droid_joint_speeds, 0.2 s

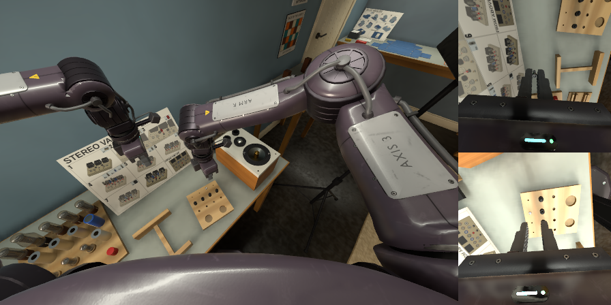R joints 107 -7 -117 85 -62 19 62, 432 85 980, -1 -1 -100, -86 -51 1, 21. L joints 129 59 -126 116 -80 16 85, 429 286 1075, 0 -1 -100, -84 -55 0, 8. Torso joints 804. Base. Head 0 52. Camera 131 4 1507, 61 0 -79, 0 -100 0

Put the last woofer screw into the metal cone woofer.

[-0.36, -0.37, -0.24, -0.48, 0.21, -0.09, -0.19, 0.81, 0.33, 0.13, -0.21, -0.13, -0.15, 0.13, -0.33, 1.00, -0.005, 0.000, 0.000, 0.00, 0.00, 0.00]
